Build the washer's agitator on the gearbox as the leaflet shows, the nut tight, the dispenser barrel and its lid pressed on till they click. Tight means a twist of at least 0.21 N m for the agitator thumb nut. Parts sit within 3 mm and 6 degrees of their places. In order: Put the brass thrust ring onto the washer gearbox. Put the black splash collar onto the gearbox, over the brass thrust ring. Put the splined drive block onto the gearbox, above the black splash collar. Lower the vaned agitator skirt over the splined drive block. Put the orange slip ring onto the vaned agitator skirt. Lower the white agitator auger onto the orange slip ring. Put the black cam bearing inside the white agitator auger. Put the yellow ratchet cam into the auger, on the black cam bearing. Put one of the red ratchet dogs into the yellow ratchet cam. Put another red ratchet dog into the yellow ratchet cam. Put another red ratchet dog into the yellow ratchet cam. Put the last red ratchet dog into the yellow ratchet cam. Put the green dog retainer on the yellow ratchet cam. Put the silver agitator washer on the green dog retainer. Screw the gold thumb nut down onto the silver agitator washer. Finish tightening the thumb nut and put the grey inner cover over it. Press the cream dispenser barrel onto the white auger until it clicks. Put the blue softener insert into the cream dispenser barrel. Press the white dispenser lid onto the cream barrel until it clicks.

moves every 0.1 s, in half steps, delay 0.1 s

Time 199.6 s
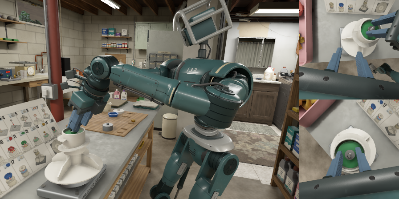C512 R430567419471591469427500568030e458523509 L444553394455586523545500589034e539524360

R499464502
R502444510501498498500
R503436521504492497517
R506458543513472491500
R510486562523450484500
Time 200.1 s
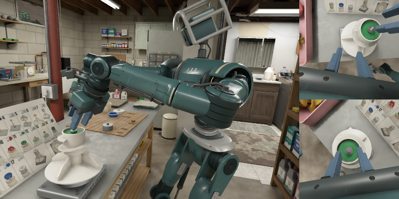C512 R431554424477593471420499560045e457517512 L444553394455586523545500589034e539524360

R510500576528440483500
R510502580529438485500
R509502582531440491500
R506502579532446493500
R503500562524458496500
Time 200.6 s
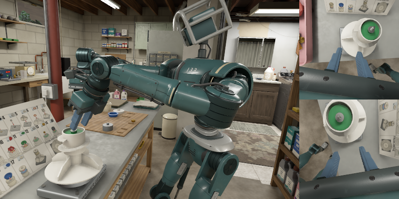C512 R433555445499600492400500509047e456515519 L444553394455586523545500589034e539524360

R502500541516470499500
R503500521509484500500
R501500507
hold
hold
B500499497
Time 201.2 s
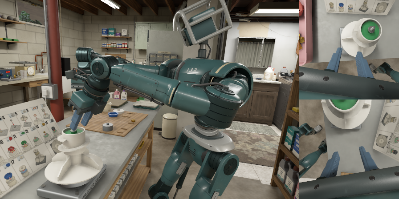C512 R433554451500600500400500494047e456514521 L444553394455586523545500589034e539524360

B501498488
B501496474
B502494461
R499500502500500500500 B503492450
B503490441
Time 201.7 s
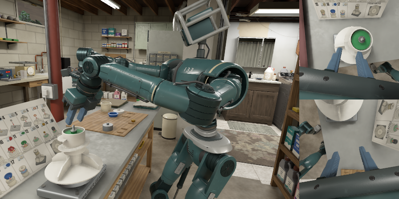C512 R428554472500600500400500508047e459514535 L431553413459586529557500582034e523524365

B503489434
B503488429
B503488426
B503488426
B504488428
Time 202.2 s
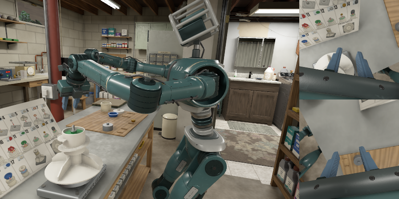C512 R425554511500600500405500532047e472514567 L414553454467587538575500566034e489524387

B503489433
B503490441
B502492450
B502494461
B501496473
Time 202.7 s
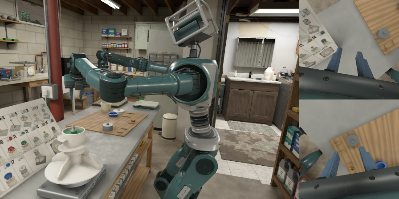C512 R431554545500600499414500552047e489514590 L408553491476587544587500548034e467524410

B501498487
hold
hold
hold
hold
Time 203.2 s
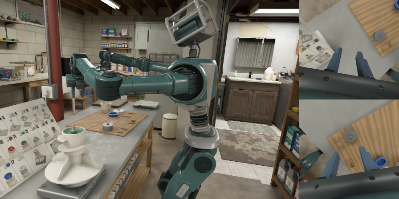C512 R432554548500600500416500553047e491514591 L407553495477586545588500547034e465524412

R503502504 L502502505
R513514515 L509514522
R525530530 L520528545
R541546549 L532542571
R553558561 L541552591
